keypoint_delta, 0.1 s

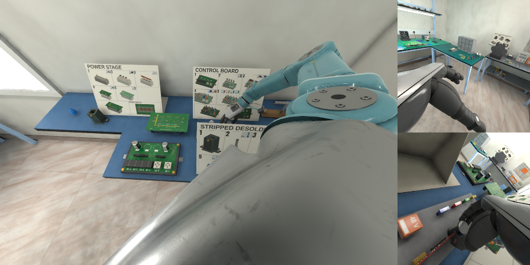R 176 613 473, 0 100 0, -95 0 -32, 36, tips 15 21 124, 21 72 125, 4 72 125. L -478 263 0, -60 64 47, 62 0 79, 96, tips 15 12 123, 21 -106 124, 4 -106 125. Base. Head -44 56. Camera 1448, 0 83 56, 100 0 0

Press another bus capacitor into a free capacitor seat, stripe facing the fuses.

R500500500491500497509500503t500505500i500496500m500495500 B500500500
